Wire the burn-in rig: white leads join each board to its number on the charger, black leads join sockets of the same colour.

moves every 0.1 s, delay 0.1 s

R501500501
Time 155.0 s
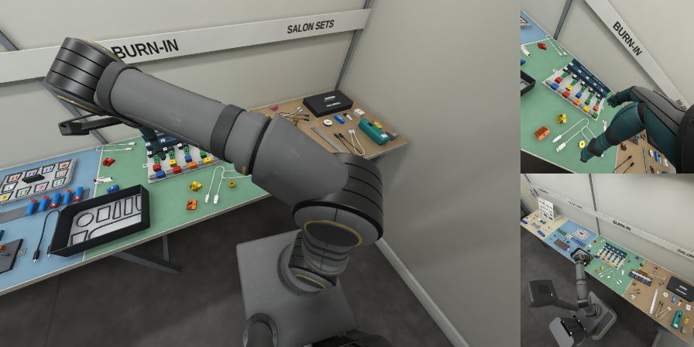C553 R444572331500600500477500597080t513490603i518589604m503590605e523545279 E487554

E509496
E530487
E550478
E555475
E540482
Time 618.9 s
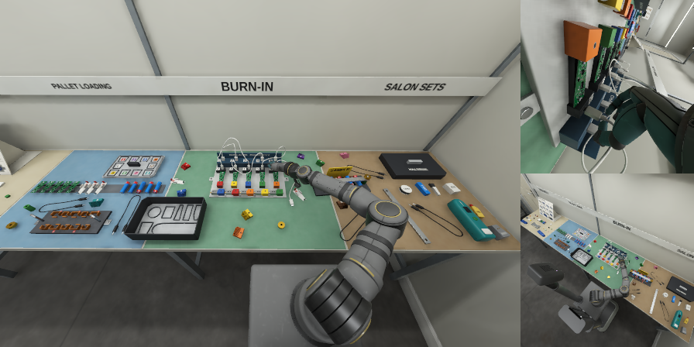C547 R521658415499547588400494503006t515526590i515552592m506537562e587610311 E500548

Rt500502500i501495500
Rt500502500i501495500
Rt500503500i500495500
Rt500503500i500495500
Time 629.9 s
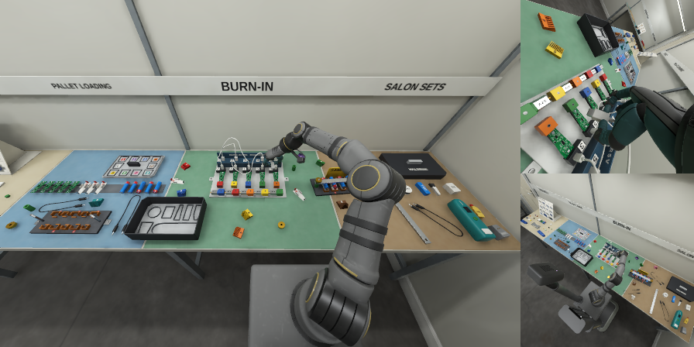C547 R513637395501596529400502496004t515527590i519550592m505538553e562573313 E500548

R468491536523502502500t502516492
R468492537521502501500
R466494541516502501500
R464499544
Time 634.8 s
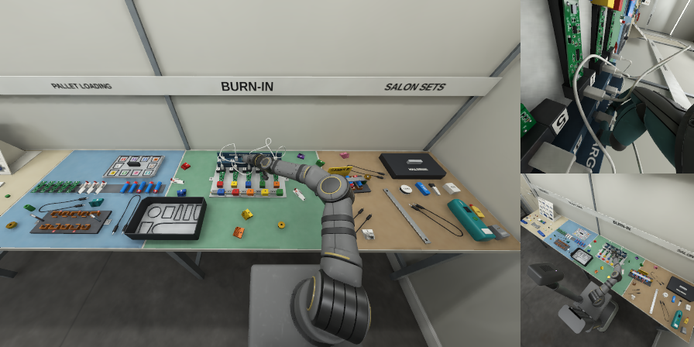C547 R487658426504554584401491510005t513527590i515551592m505538552e555602328 E500548

hold
hold
Ri501486492
hold
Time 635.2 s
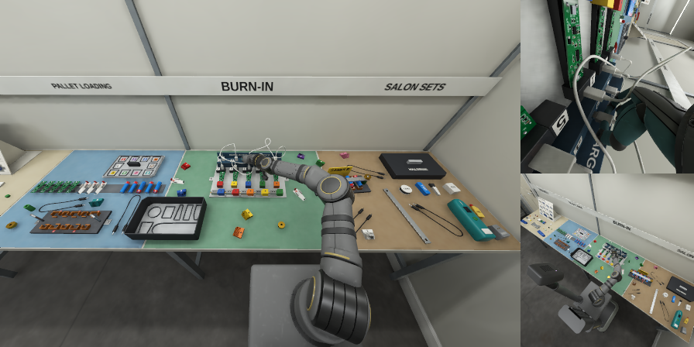C547 R487658426504554584401490510004t513527590i517551592m505538552e555602328 E500548

hold
hold
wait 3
R501502501
R501503501500501500500t504518490i501482488m500500501
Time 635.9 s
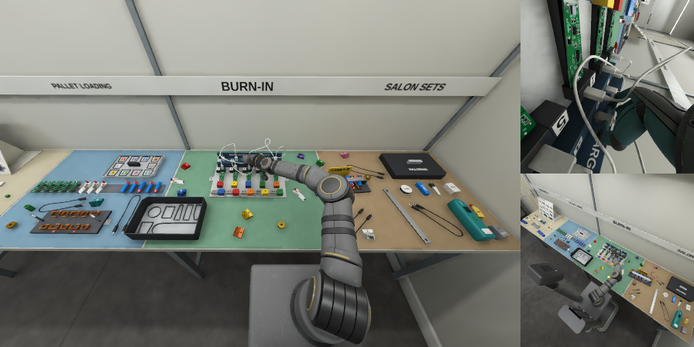C547 R487658426504554584401490510004t513527590i518551592m505538552e555602328 E500548

R501503502500501501500t504520488i502480485
R501504502500501501500i502479485
R501504502500501501500
R501504501i504479485m500500499
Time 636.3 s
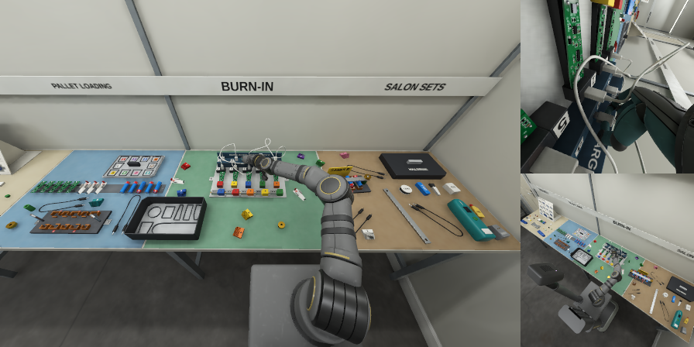C547 R486659426504554584401489511004t512527590i516551592m505538553e555603328 E500548

R501505501
R501506501
hold
hold
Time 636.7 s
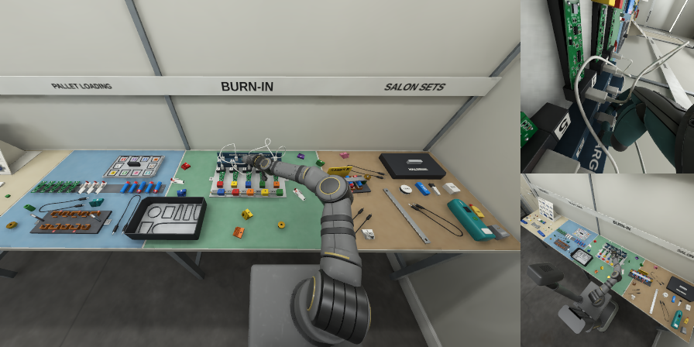C547 R486659426504554584401489512004t511527590i515551592m505538552e555604329 E500548

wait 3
R501506501500497500500
R502506501500494500500
R502506501499492500500
R502505501500492500500
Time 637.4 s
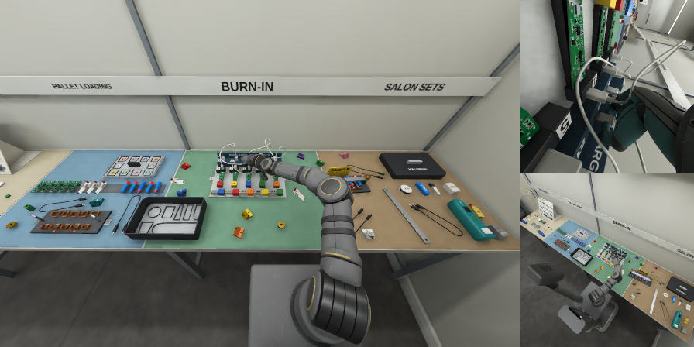C547 R486659426501554584401489509004t511527590i515551592m505538552e556606329 E500548

R502504501500493500500
R501505501500494500500
R501504501
R501504501500498500500
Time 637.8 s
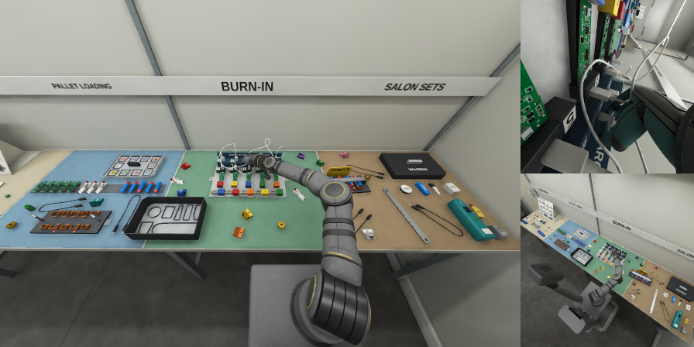C547 R486660426494554584401489500004t511527590i515551593m505538552e558610328 E500548

hold
hold
R501504501t506522486i505477483
R501505501t507523485i506476482
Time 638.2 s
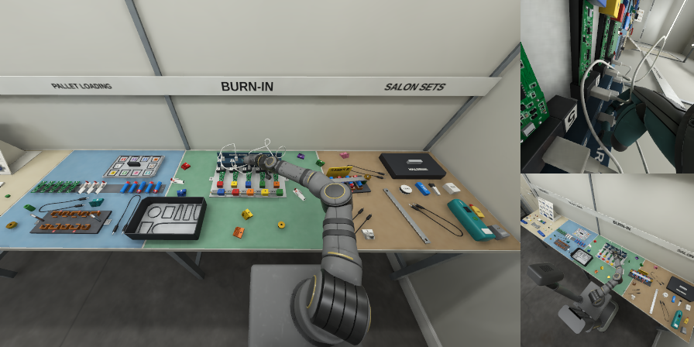C547 R486660426493554584401489499004t511528590i515551593m505538552e559611328 E500548

hold
R501505501i506476481
R501506501
hold
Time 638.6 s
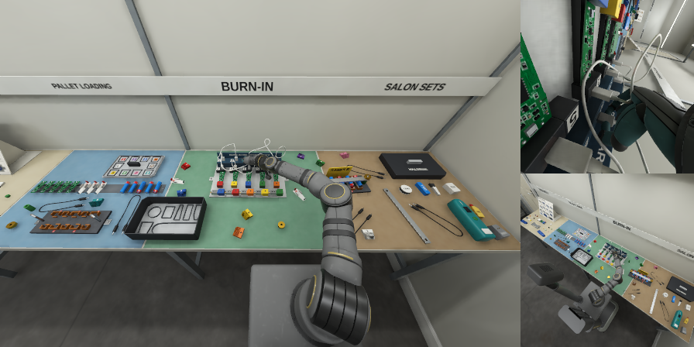C547 R486660426493554584401489498004t511528590i515551593m505538552e559612328 E500548

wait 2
R501504501t507523485
R501502500t506518490i504481487m500500502
R501500500t504506497i501494495m500500505
R501499500t504496500i500503498m500498507
